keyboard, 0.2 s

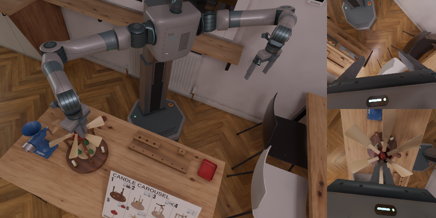R -299 911 495, 0 100 0, 42 0 91, 11. L 608 779 861, 0 100 0, 90 0 44, 128. Base. Camera 1185, 8 80 59, 100 -10 0

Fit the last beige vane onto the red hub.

R> w1 z17
